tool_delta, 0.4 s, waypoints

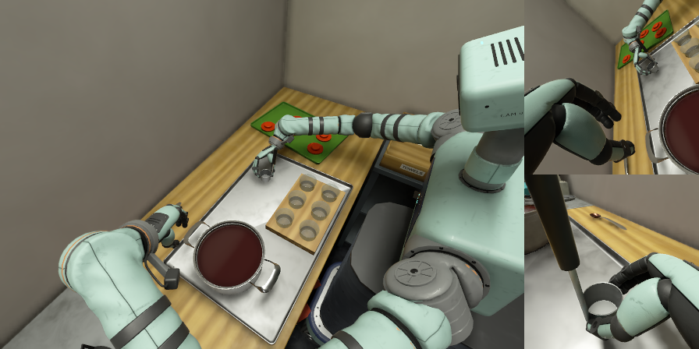R 0 726 624, 7 71 -70, -100 0 -9, 34, tips 13 16 105, 17 63 105, 4 62 105. L -179 464 244, -1 98 18, -18 17 -97, 27, tips 12 -19 105, 17 -58 105, 4 -59 105. Base. Camera 772, -1 76 65, 100 2 0

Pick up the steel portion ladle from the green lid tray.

R489500510500500500484t502515497i499490498m500495499 L500500500500500500499t500500500i499500500m500500500 B500499500
